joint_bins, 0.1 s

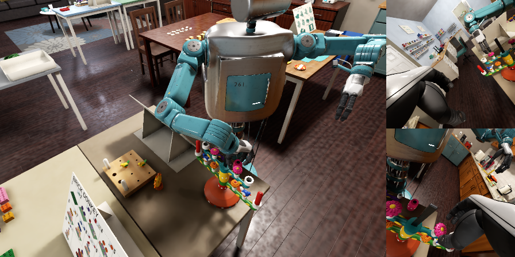R joints 65 26 -47 81 90 -97 -63, 483 -124 1014, 1 -2 -100, -33 94 -3, 38, tips 15 19 125, 21 72 126, 3 73 125. L joints 53 88 -33 137 85 -50 19, 403 252 1145, 21 -15 -97, -79 56 -26, 59, tips 15 -10 125, 22 -84 126, 4 -84 126. Torso joints 351. Base. Camera 959 -301 1628, -74 4 -67, 8 100 -3

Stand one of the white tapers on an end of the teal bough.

127 138 134 135 130 128 137 135 128 128 128 128 128 128 128 128 128 128 128 128 128 128 128 128 158 128 128 128 128 128 128 128 128 128 128 128 128 128
